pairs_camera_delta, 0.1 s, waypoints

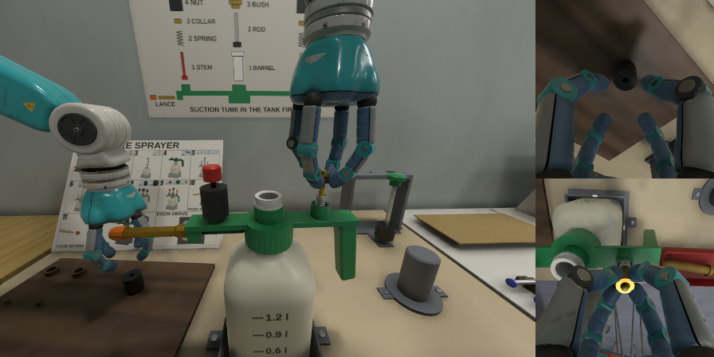R 63 -4 213, 0 96 29, 76 19 -63, 12, tips 0 -12 123, 12 0 123, 0 13 123, -13 0 123. L -254 132 334, -1 96 29, 9 -28 96, 44, tips 0 29 123, 29 0 123, 0 -28 123, -28 0 123. Base. Head 22 17. Camera 320, 0 -96 -30

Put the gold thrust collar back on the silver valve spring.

R: position x=+0 y=+12 z=+3 rotation rx=+0.1 ry=+0.0 rz=+0.0 grip=-12 thumb thumb_x=+0 thumb_y=+7 thumb_z=-4 index index_x=-10 index_y=-1 index_z=-5 middle middle_x=+1 middle_y=-9 middle_z=-5 ring ring_x=+10 ring_y=-1 ring_z=-5 | L: position x=+0 y=+0 z=+0 rotation rx=+0.2 ry=+0.4 rz=+0.0 grip=+1 thumb thumb_x=+0 thumb_y=+0 thumb_z=+0 index index_x=+1 index_y=+0 index_z=+0 middle middle_x=+0 middle_y=+0 middle_z=+0 ring ring_x=+0 ring_y=+0 ring_z=+0 | head pan=-0.6 tilt=+0.0
